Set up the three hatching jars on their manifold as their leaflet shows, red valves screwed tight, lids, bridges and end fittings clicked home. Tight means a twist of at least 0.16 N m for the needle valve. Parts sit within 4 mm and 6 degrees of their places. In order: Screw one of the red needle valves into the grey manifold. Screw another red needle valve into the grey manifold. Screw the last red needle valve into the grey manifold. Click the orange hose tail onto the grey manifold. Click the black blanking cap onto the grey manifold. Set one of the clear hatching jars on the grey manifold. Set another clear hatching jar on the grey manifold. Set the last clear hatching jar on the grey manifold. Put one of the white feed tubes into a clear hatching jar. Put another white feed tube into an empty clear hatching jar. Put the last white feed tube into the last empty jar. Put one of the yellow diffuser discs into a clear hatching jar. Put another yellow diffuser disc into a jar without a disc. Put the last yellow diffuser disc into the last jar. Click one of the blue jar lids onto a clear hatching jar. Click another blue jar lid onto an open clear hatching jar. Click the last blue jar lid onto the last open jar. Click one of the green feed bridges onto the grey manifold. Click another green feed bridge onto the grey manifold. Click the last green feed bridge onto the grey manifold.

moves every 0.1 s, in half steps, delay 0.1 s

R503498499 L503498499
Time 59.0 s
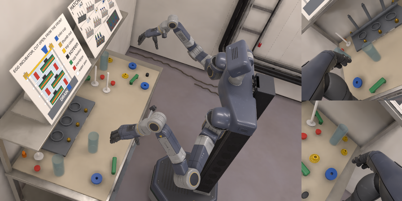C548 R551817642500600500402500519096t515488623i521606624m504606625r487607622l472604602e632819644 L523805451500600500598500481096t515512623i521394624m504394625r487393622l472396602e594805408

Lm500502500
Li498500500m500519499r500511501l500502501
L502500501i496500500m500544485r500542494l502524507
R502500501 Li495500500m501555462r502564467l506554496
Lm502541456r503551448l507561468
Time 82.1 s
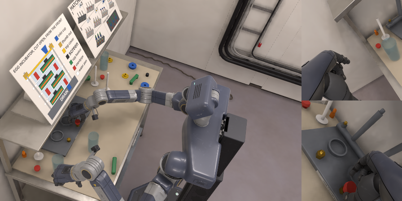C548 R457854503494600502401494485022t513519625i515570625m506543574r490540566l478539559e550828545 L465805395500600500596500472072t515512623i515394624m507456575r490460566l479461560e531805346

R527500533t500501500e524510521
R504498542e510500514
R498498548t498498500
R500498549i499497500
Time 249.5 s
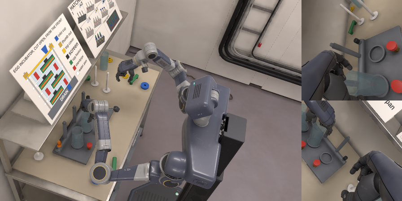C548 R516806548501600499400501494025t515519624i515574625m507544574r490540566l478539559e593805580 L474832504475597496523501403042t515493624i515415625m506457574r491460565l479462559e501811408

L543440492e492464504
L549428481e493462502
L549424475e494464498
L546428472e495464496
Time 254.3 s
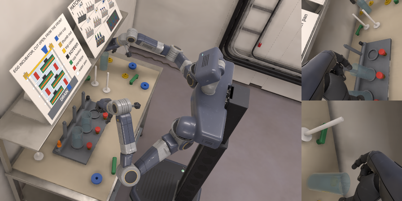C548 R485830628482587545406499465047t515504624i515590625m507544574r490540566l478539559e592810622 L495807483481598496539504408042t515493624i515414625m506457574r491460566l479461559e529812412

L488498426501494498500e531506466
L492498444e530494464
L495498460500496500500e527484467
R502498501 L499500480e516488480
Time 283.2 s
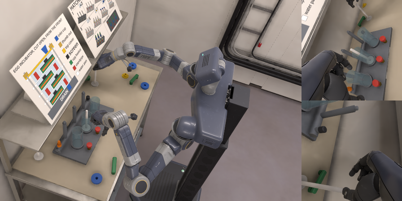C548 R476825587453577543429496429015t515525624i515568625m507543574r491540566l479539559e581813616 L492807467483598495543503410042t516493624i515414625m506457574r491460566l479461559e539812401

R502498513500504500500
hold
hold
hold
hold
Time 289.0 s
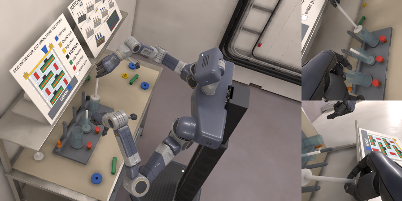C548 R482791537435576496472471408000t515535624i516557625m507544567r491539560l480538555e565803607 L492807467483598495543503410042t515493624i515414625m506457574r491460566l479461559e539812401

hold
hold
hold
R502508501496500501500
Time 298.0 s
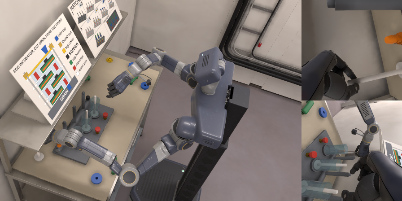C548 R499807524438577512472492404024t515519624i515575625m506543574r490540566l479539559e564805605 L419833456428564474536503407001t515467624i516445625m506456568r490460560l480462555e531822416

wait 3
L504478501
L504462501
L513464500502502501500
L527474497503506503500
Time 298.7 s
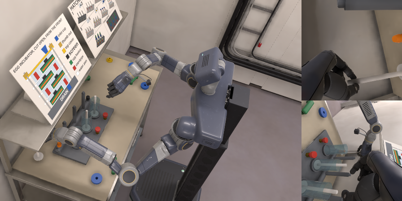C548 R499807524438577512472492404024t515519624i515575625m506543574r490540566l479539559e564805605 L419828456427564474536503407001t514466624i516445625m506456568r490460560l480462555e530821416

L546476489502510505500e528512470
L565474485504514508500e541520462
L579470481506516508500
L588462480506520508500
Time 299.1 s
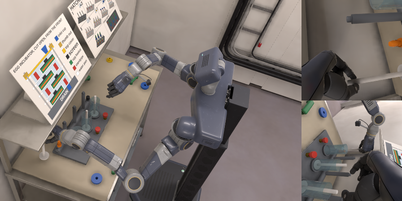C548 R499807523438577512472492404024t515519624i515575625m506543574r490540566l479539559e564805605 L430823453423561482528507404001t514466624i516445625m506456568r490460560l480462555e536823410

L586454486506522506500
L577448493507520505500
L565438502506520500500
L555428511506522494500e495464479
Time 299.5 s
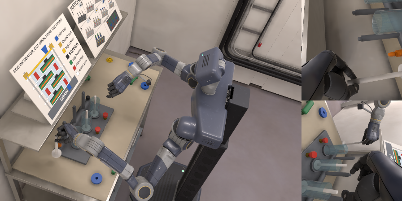C548 R499807523438577512472492404024t515519624i515575625m506543574r490540566l479539559e564805605 L447813451418558497513513402001t514466624i516445625m506456568r490460560l480462555e547828403

L541420521505522491500e478446484
L530420528507520487500e466440494
L523432536507520486500e463446504
L519450541507518486500
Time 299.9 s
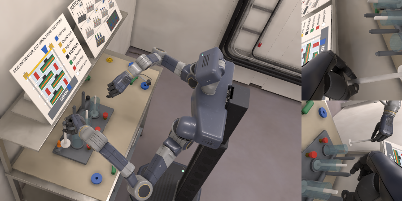C548 R499807523438577512472492404024t515519624i515575625m506543574r490540566l479539559e564805605 L455797456423563512499517401001t514466624i516445625m506456568r490460560l480462555e544819400

L518466551505516485500
L517476555505516485500
L515486548505514487500
L511494536503510491500
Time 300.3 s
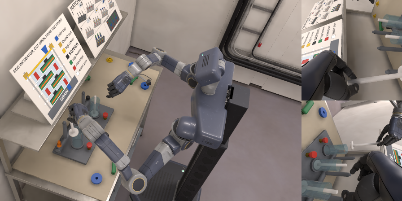C548 R499807524438577512472492404024t515519624i515575625m506543574r490540566l479539559e564805605 L458790467433570524488522403001t514466624i516445625m506456568r490460560l480462555e536811403

L508496520502504494500
hold
L504498501
hold
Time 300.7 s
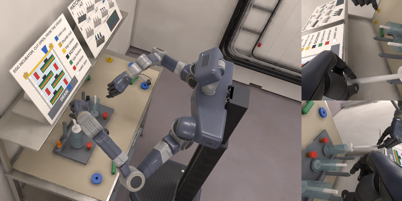C548 R499807524438577512472492404024t515519624i515575625m506543574r490540566l479539559e564805605 L459790471437573527486524404001t514466624i516445625m506456568r490460560l480462555e534809405

L502500501502500501500
L502504501508500496500
L501510503513498492500
L501514503e506516500
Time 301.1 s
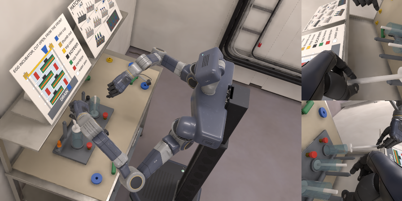C548 R499807524438577512472492404024t515519624i515575625m506543574r490540566l479539559e564805605 L459791471438573530487528405001t514466624i516445625m506456568r490460560l480462555e534811405

L504516501e507512498
L504516499e504512499
L504516501e504512501
L502510501
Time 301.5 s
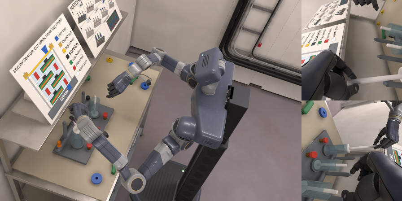C548 R499807523438577512472492404024t515519624i515575625m506543574r490540566l479539559e564805605 L459795471439573531488531406001t514466624i516445625m506456568r490460560l480462555e535814405

L502506501
L500506500
L499508497
L499508497
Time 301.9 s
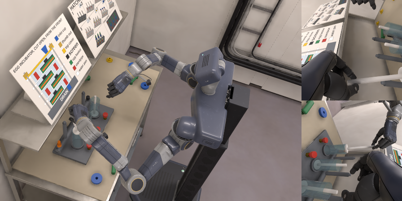C548 R499807524438577512472492404024t515519624i515575625m506543574r490540566l479539559e564805605 L459797471439573531488531406001t514466624i516445625m506456568r490460560l480462555e536815405

L501508498
L502510501
L502510501
L504506501
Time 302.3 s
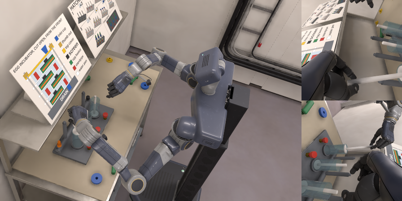C548 R499807523438577512472492404024t515519624i515575625m506543574r490540566l479539559e564805605 L458800470439573531488531406001t514466624i516445625m506456568r490460560l480462555e537817406

hold
hold
hold
L502510501
L504526501499500502500
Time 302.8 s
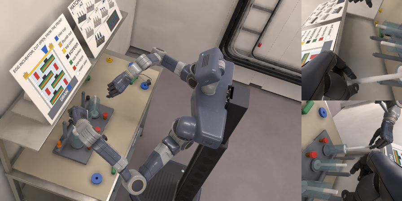C548 R499807524438577512472492404024t515519624i515575625m506543574r490540566l479539559e564805605 L458800470439573531488531405001t514466624i516445625m506456568r490460560l480462555e537818406

L504536501
L505540504499500502500
L509544510494500506500e517526500
L517546517489500513500e522528497
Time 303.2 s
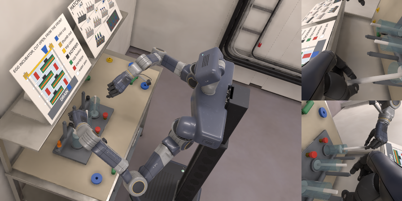C548 R499807523438577512472492404024t515519624i515575625m506543574r490540566l479539559e564805605 L458808471438572531488530405001t514466624i516445625m506456568r490460560l480462555e539823406

L526546522486500516500
L528548523483500517500
L524546521486500514500
L518542515490500511500
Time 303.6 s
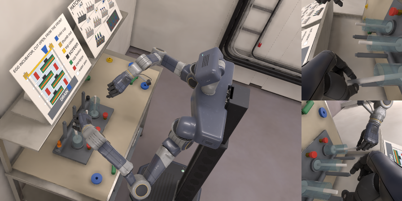C548 R499807523438577512472492404024t515519624i515575625m506543574r490540566l479539559e564805605 L462818474430568524485519403001t514466624i516445625m506456568r490460560l480462555e545831406

L511534510494500506500
L508524507496500505500
L507516505
L506508502497500501500
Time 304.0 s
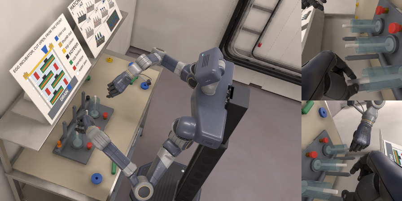C548 R499807524438577512472492404024t515519624i515575625m506543574r490540566l479539559e564805605 L464826477426565520485513402001t514466624i516445625m506456568r490460560l480462555e549836408

L504502501
hold
hold
R505506515494506498500t500502500i500498500 Lt501493498i501506498l500501500
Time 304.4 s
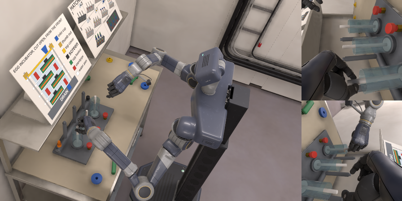C548 R499807524438577512472492404024t515519624i515575625m506543574r490540566l479539559e564805605 L465827477426565519485511402001t514466624i516445625m506456568r490460560l480462555e550837408

R508514532489510494500t501507499i501493499m500500499r500500499l500500499 Lt501500500i500501500l500500501
R512520549484516490500t500502500i500498500m500500501r500500501l501500500 Lt500502500i500499500l500499500
R515526560483520488500t500507499i500493499m500500499r500500499l500500499e545534529 L506496500t500503500i500497500l500499500
R516530569480524484500t499497501i499502501m500500501r500500501l500500501e553540530 L518488498501496496500t500503500i499496500
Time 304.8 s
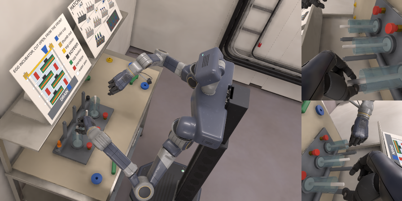C548 R501811531443581511462486409018t515523624i516571625m506543574r490540566l479539559e568809608 L465827477426565519485511402004t513469624i516444626m506456568r490460560l479461555e550837408

R516534574478524484500t500497501e559546525 L532476494503492492500t501507500i499489500m500500502r500500502l500500501
R516534574478524486500e562548522 L549464488502486488500t501513500i499483500m500501503r500500503l500500502e510484478
R519534572478524486500i500501500 L562454482503482484500t501509500m500501504r500499503e510476472
R518534574478526484500 L568448475505480480500m500501503r500499503l500500502e509472469
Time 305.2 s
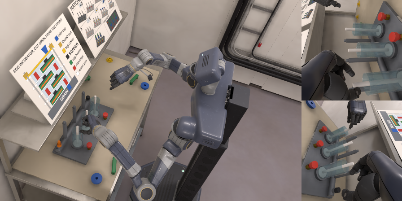C548 R504819547454589506445477420021t515521625i515572626m506543574r490540566l478539560e581819614 L473822475429569515493514401020t514478624i515430626m507457570r490460562l479461556e552836405

R516534576478526484500 L570446472505478480500m500500502r500500502e506468470
R514534573478524484500 L565450472505480480500m500499502r500500502l500500502e504466472
R514534573478524484500 L555456477504484482500m500499502e500466477
R516534576478526484500 L540466482502488488500r500500501l501500502e500472481
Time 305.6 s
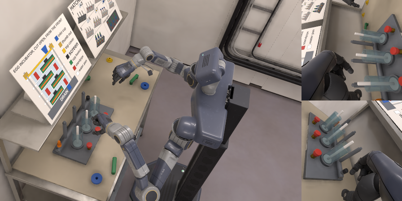C548 R508826563466594498428472437022t515521625i515573626m506543574r490540566l478539560e595828616 L487811469438578507511518402025t514481624i515425626m507457573r490459565l478461558e554829399

R516534576478526484500 L528476487503490492500e503478486
R516536574478524484500 L517488493
R516534574478524484500
R516534576480526484500
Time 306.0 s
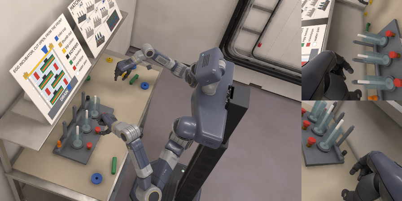C548 R511834579476596487414473456022t515521625i515573626m506543574r490540566l478539560e606835614 L493807466442581505517518403025t514481624i515425626m507456574r490460566l479461560e554825396

R516536574478526484500
R518536574478524486500
R518534574478524486500e524506498 L503498499
R516534574478524484500e521500501
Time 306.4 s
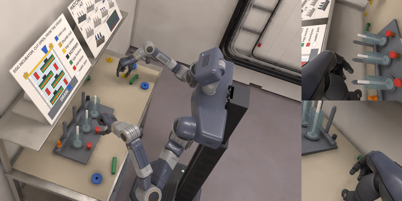C548 R515842595483595474405477478022t515521625i515573626m506543574r490540566l478539560e613840612 L492807466442581505517518403025t514481624i515425626m507456574r490460566l479461560e554825396

R516536574480526484500e515500501
R518536574480526484500
R516536574478524484500
R516532569479522486500
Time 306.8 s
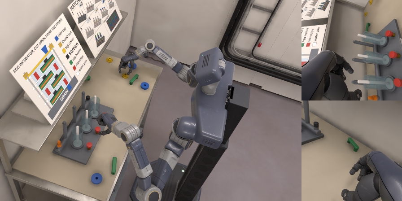C548 R518850610489591461401488499022t515521625i515573626m506543574r490540566l478539560e617840612 L492807466441581505517518403025t514481624i515425626m507456574r490460566l479461560e554825395

R515528560483520488500
R512522545489516490500
R508514531492512493500
R505506515
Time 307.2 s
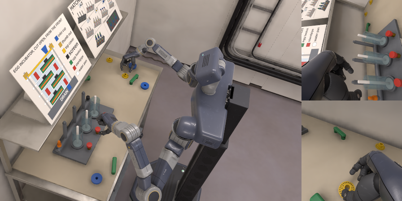C548 R521856622491587452401497514022t515521625i515573626m506543574r490540566l478539560e617839612 L492807466441581505517518403025t514481624i515425626m507456574r490460566l479461560e554825395

hold
hold
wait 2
R501500498 L501500496
hold
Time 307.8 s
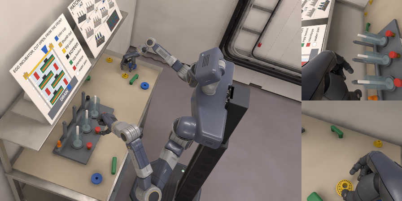C548 R521857623491587451401498516022t515521625i515573626m506543574r490540566l478539560e617839612 L492807466441581505517518403025t514481624i515425626m507456574r490460566l479461560e554825395

R501498496 L501500498501500498500
R501498498
L503498499
R501502498t500506500i500495500
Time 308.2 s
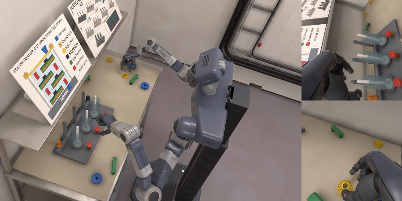C548 R521857623491587451401498515022t515521625i515573626m506543574r490540566l478539560e617839612 L492807466442581505517518403025t514481624i515425626m507456574r490460566l479461560e554825395

R502518494i500494500e503502497
R501534492t500506500i500494500
R499538491t500505500i500494500
R500532489t500505500i500494500
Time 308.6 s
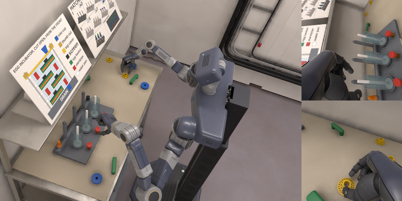C548 R521862622491587451401498515013t515527625i515567626m506543574r490540566l478539560e617840611 L492807466442581505517518403025t514481624i515425626m507456574r490460566l479461560e555825395

R500518494t500505500i500494500
Rt500499500
Rt500507498i501492498m500500499r500500499l501500499
Rt501515495i503485494m500500497r500500497l501500497
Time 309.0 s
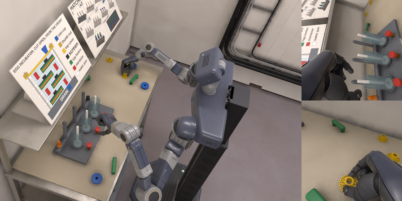C548 R520865621491587451401498515009t516529625i515563626m506543574r490540566l478539560e617842609 L492807466442581505517518403025t514481624i515425626m507456574r490460566l479461560e555825395

Rt501522492i503481492
Rt501521493m500500497r500500497l501500497
Ri503481493m500500497r500500497l501500497
Rm500500497r500500497
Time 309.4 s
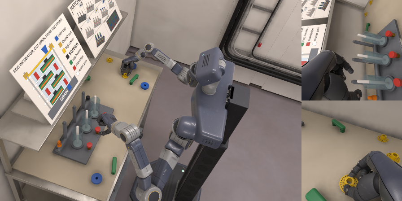C548 R520865621491587451401498515006t515531624i515561625m506544571r490540563l479539556e617842609 L492807466442581505517518403025t514481624i515425626m507456574r490460566l479461560e555825395

Rm500500497r500500497l500500498
Rt502520493m500500497r500500497l500500498
Rl501499500
hold
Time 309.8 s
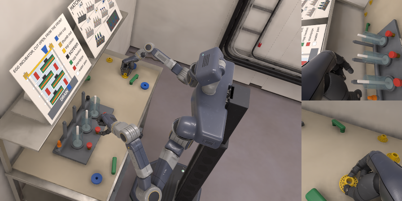C548 R520865621491587451401498515006t515532624i516561625m506544567r490540559l479539554e617842609 L492807466442581505517518403025t514481624i515425626m507456574r490460566l479461560e555825395

Rm500500499
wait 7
R503480499
R501464496
R498462489
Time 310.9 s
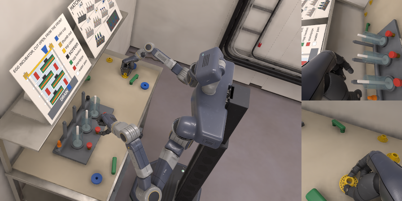C548 R520864621491587451401498515006t515532624i516562625m506544566r491540559l480538554e617842610 L492807466442581505517518403025t514481624i515425626m507456574r490460566l479461560e555825395

R492468474498498499500
R487468453
R480464436e490498503
R474460423499498502500e485494505
